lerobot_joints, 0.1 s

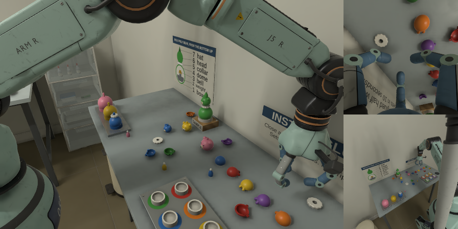R joints 25 49 64 5 59 -152, 554 -274 849, -1 0 -100, -57 82 1, 40, tips 0 -28 133, 24 14 133, -25 14 132. Torso joints 239. Base. Camera 145 -501 1239, 38 79 -47, 89 -45 -4
{"j1.pos": 25.4, "j2.pos": 49.3, "j3.pos": 63.7, "j4.pos": 4.6, "j5.pos": 59.2, "j6.pos": -152.2, "grip.pos": 28, "thumb_x.pos": 0.0, "thumb_y.pos": -28.3, "thumb_z.pos": 132.7, "index_x.pos": 24.1, "index_y.pos": 14.2, "index_z.pos": 132.8, "middle_x.pos": -24.7, "middle_y.pos": 14.0, "middle_z.pos": 132.4, "t1.pos": 239.3, "forward.pos": 0.0, "left.pos": 0.0, "turn_left.pos": 0.0}

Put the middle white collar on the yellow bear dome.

{"j1.pos": 27.2, "j2.pos": 56.4, "j3.pos": 51.9, "j4.pos": 4.5, "j5.pos": 63.7, "j6.pos": -153.5, "grip.pos": 28, "thumb_x.pos": 0.0, "thumb_y.pos": -27.7, "thumb_z.pos": 131.8, "index_x.pos": 23.8, "index_y.pos": 14.3, "index_z.pos": 132.0, "middle_x.pos": -24.0, "middle_y.pos": 14.1, "middle_z.pos": 131.9, "t1.pos": 239.3, "forward.pos": 0.0, "left.pos": 0.0, "turn_left.pos": 0.0}
